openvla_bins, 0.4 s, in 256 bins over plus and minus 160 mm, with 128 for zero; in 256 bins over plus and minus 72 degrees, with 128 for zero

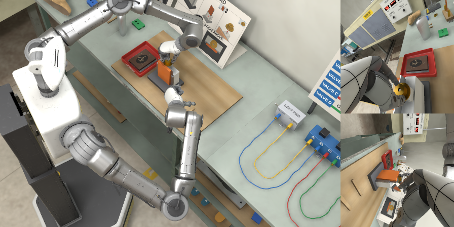R 54 -76 1786, 56 -14 82, -66 -68 33, 70, tips 9 -8 134, 17 109 135, 7 47 80, -11 44 71. L -10 -249 1918, -2 53 85, 97 20 -10, 13, tips 15 -30 134, 16 -69 136, 7 -48 68, -11 -47 60. Base. Camera 1677, 2 -52 -85

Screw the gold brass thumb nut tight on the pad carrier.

128 128 128 128 128 128 171 128 128 128 128 128 128 128 128 128 128 128 128 128 128 128 127 172 200 0 128 128 128 128 128 128 128 128 128 128 128 128 128 128 128
